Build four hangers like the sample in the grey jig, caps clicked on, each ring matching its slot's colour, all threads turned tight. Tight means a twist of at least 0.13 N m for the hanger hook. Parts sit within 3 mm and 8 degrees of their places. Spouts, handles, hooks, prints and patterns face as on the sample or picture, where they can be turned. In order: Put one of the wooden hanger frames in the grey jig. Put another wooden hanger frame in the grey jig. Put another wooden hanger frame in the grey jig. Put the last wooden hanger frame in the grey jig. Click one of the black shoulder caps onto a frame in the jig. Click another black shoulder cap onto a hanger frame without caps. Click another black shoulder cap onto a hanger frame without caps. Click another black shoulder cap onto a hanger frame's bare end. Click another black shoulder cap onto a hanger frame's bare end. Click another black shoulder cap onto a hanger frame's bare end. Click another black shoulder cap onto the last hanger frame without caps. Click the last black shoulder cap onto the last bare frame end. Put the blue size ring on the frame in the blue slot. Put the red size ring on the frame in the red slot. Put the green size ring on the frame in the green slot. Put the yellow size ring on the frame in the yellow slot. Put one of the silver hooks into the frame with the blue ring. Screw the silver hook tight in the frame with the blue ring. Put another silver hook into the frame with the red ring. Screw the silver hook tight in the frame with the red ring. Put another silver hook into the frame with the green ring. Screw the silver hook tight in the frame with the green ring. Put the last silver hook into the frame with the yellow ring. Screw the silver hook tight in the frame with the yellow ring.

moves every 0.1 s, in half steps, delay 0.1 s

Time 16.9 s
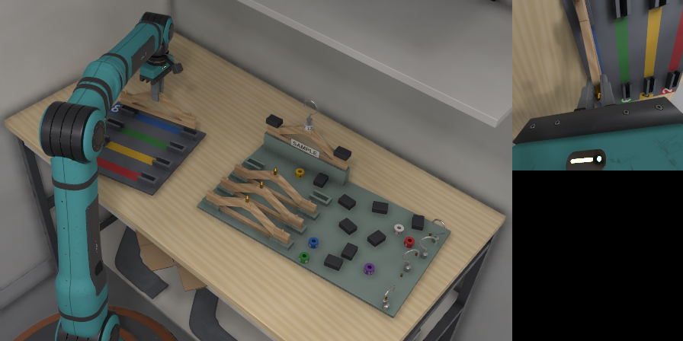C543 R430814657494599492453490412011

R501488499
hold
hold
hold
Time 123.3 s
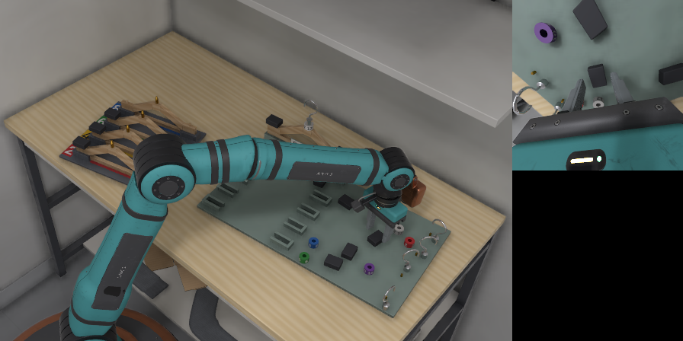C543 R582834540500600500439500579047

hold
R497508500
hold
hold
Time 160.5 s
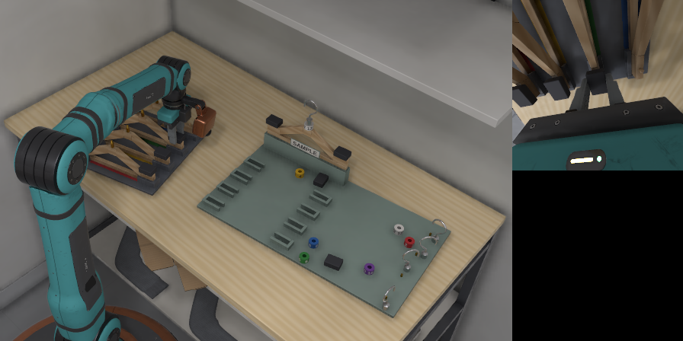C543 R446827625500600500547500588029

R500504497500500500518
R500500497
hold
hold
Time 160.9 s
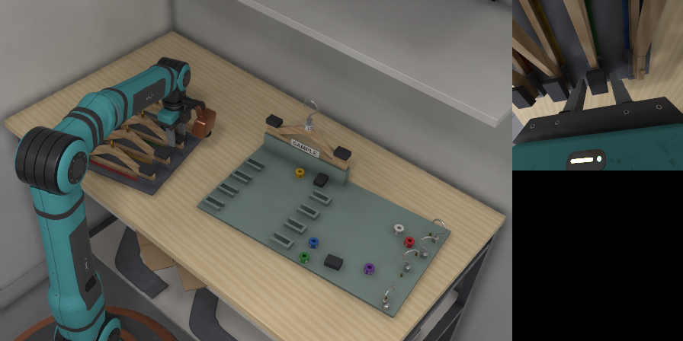C543 R446828625500600500547500588047

hold
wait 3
R499484499
R500470497
R509460489
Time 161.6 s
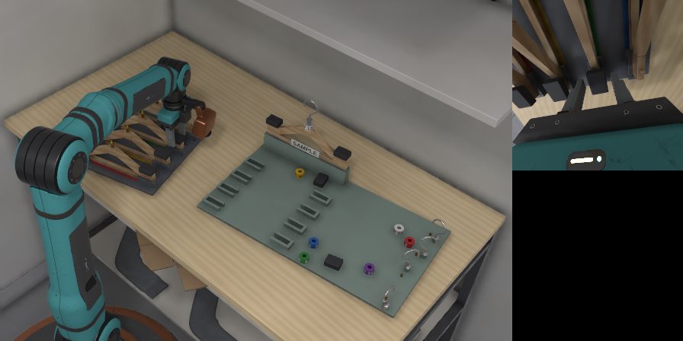C543 R446827625500600500547500588047

R522460477
R549466453
R573476428
R592484408
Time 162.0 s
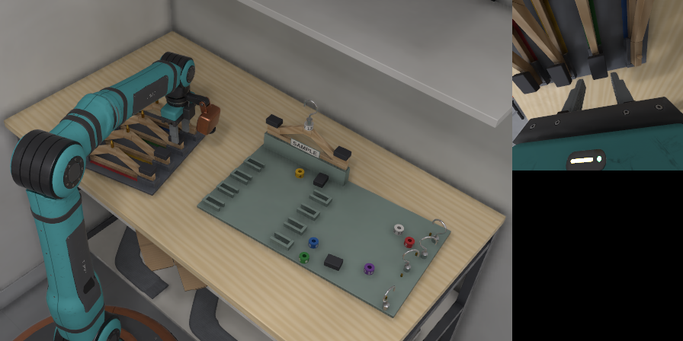C543 R451822621500600500547500588047

R601488397
R604492395
R606496393
R606498393
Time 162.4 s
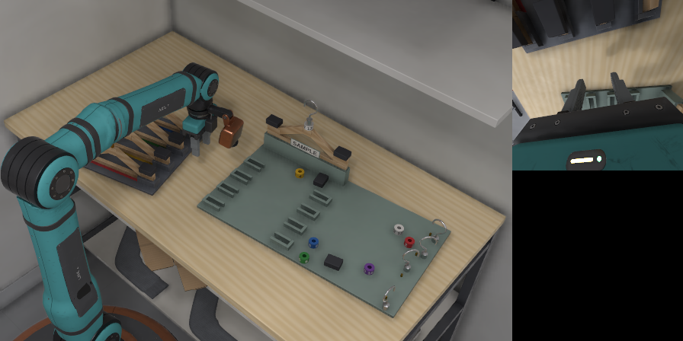C543 R467820605499600501547500588047

R607498392
R607498392
R607498392
R607498392
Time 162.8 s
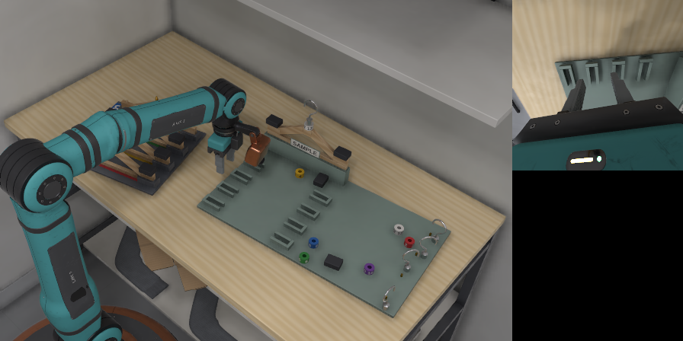C543 R484820587499600501547499588047

R606498393499498499500
R606498393
R606498393
R607500392
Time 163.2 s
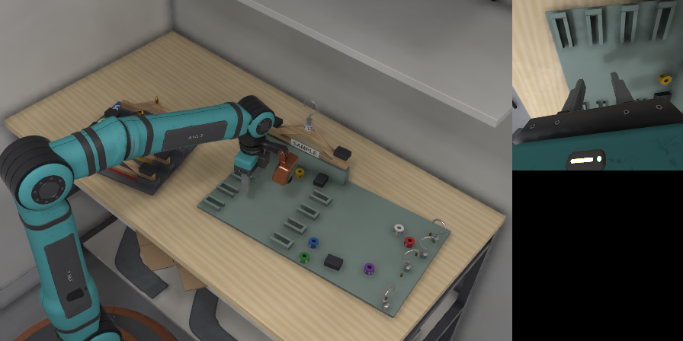C543 R502820570499600501546499589047

R607500392
R607498392
R607498392
R607498392
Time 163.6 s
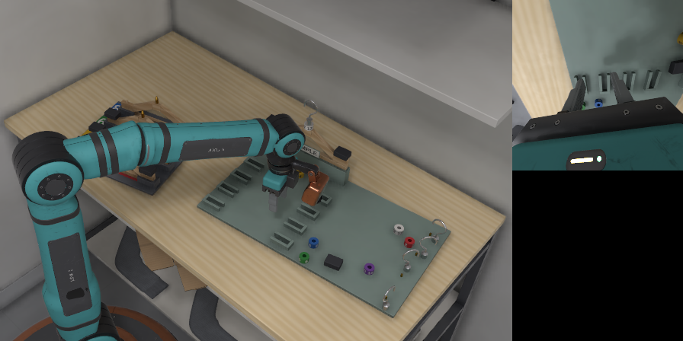C543 R519820553499600501546499589047

R606500393
R607504395
R604510395
R600522399
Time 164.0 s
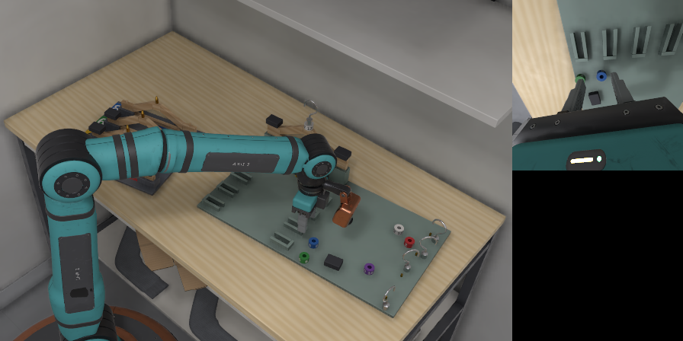C543 R537820535499600501546499589047

R591532407
R567538431
R543538455
R519526480
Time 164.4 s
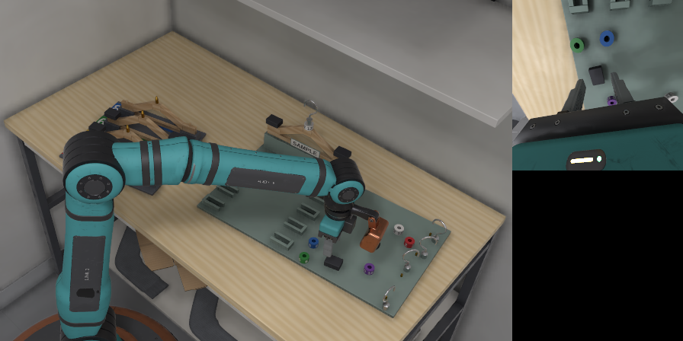C543 R551826521499600501546499589047

R506512492499498499500
hold
hold
hold
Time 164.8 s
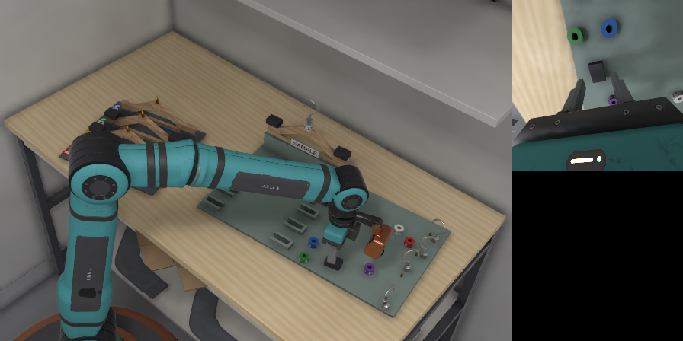C543 R552828520500600500546500589047

hold
hold
R497498500
R496498501
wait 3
R499506499
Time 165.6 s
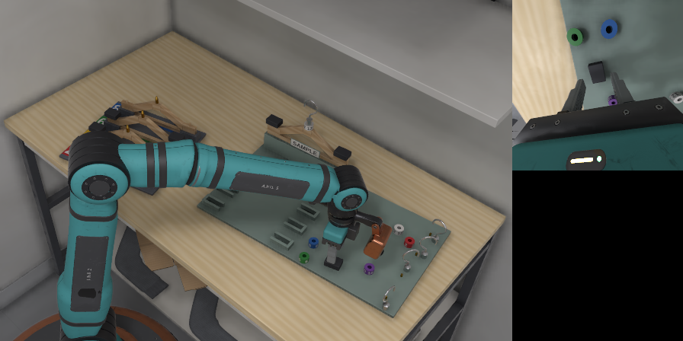C543 R552829520500600500546500589047

R497516500
R497536500
R497548500
R497548500
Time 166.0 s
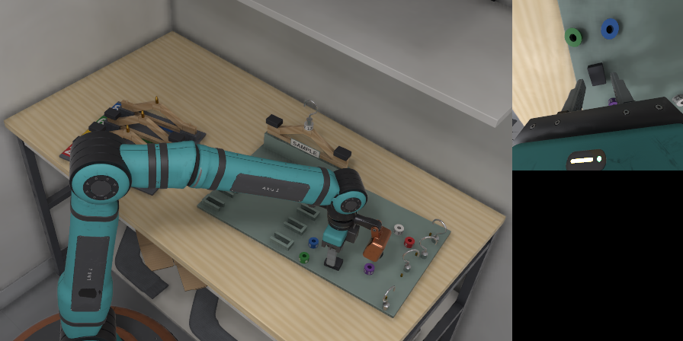C543 R552832520500600500546500589047

R497538500
R497522500
hold
hold
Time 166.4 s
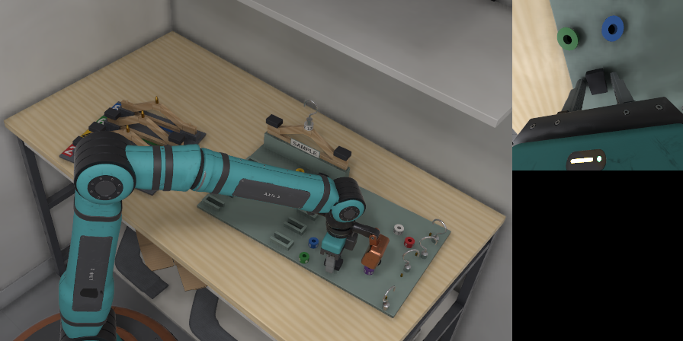C543 R552839520500600500546500589047

hold
R496496498500502500460
R497496500500502500460
R497496500500500500460
R499498499500500500471
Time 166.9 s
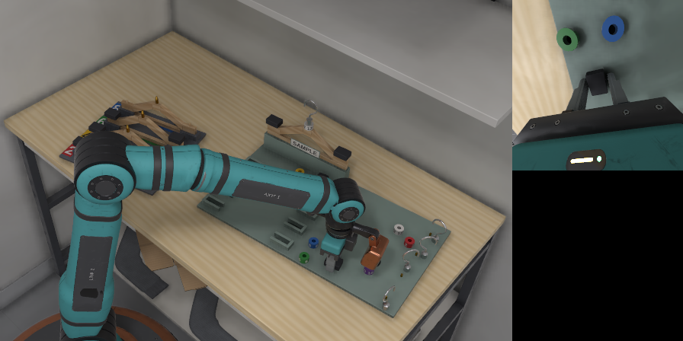C543 R552839520500600500546500589029

hold
hold
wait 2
R497482500
R496464501
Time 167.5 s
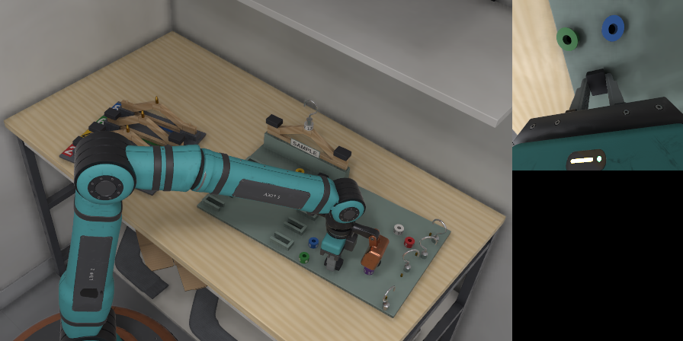C543 R552839520500600500546500589029

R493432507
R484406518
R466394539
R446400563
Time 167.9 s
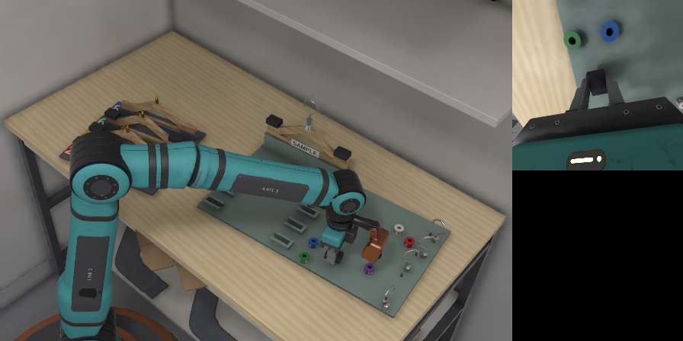C543 R551830521500600500546500589029

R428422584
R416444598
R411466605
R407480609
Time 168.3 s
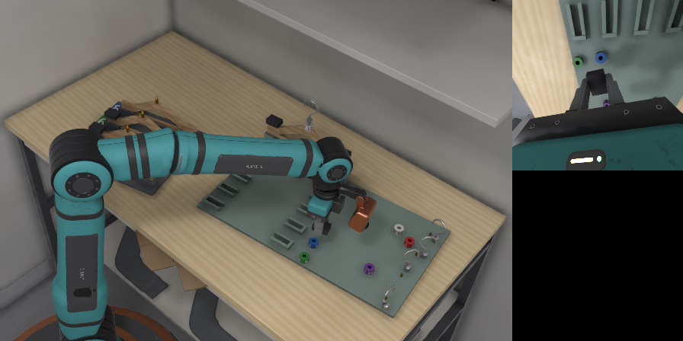C543 R541817533500600500546500589029

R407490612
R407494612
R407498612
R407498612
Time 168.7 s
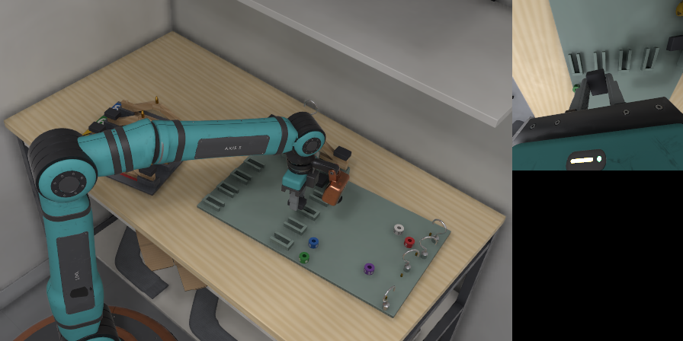C543 R527814552500600499546500589030

R405498613
R405498613
R405500613
R405498613
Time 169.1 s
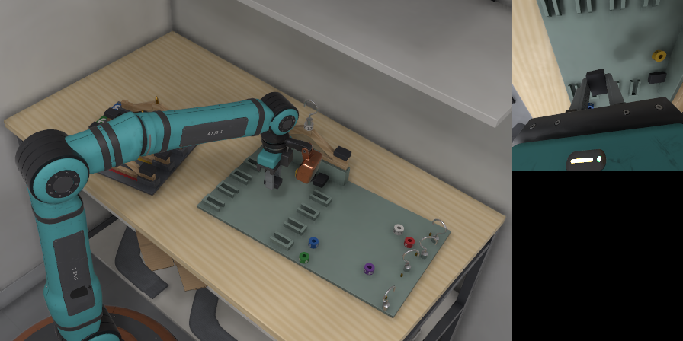C543 R512814570500600499546500589029

R405498613
R407498612
R407498612
R408498613
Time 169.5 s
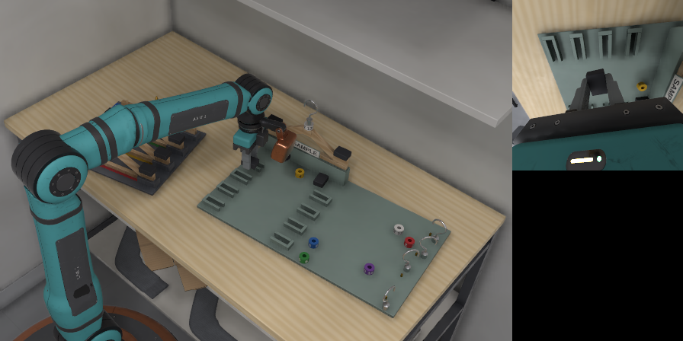C543 R497814589500600499546500589029

R407498614
R407500614
R405500613503502500500
R407500612
